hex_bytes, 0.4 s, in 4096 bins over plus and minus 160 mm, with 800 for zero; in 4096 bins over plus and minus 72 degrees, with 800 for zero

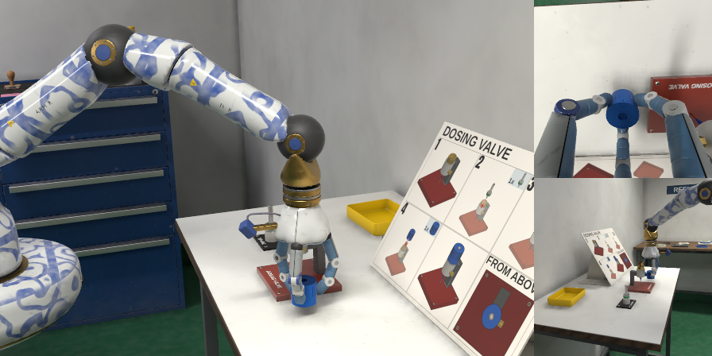R 40 489 1017, -1 100 0, 28 0 96, 35, tips 0 -26 146, 21 14 146, -22 13 146. Camera 1351, -1 28 96, 100 4 0

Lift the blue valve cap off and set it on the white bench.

8028098D7800800800DC180079D83E86D83887078B849866
